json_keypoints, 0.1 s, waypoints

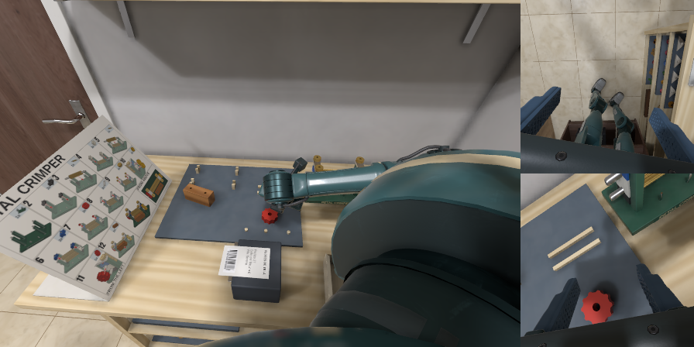R 394 -426 87, 32 -52 -79, -90 -42 -9, 70. L 360 329 299, 0 0 -100, 49 -87 0, 110. Base. Head -42 41. Camera 93 -56 594, 56 -51 -66, -67 -74 0
{"right": {"points": [354.8, -363.6, 181.6, 434.4, -406.6, 90.7, 352.8, -444.8, 82.4]}, "left": {"points": [360.1, 329.2, 418.5, 392.2, 272.5, 298.6, 328.7, 385.9, 298.4]}, "base": [0.0, 0.0, 0.000], "head": [-0.733, 0.715]}

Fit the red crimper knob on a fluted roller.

{"right": {"points": [362.1, -331.8, 162.8, 443.8, -378.9, 75.9, 365.1, -423.5, 73.2]}, "left": {"points": [359.7, 328.9, 418.8, 390.8, 271.7, 298.9, 328.7, 385.9, 298.7]}, "base": [0.1, 0.1, 0.000], "head": [-0.730, 0.714]}
